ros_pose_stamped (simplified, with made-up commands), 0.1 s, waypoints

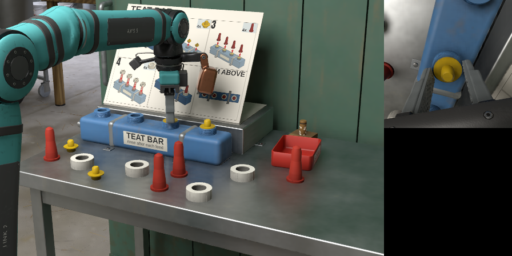R 708 35 101, 0 0 -100, 80 59 0, 40. Camera -518 -839 583, 79 52 -32, 55 -84 -1
pose: {position: {x: 0.7079, y: 0.0355, z: 0.1007}, orientation: {x: 0.450, y: 0.893, z: 0.001, w: 0.000}}
gripper: {position: 0.0396}

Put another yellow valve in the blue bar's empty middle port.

pose: {position: {x: 0.7046, y: 0.0362, z: 0.1185}, orientation: {x: 0.449, y: 0.893, z: 0.000, w: 0.002}}
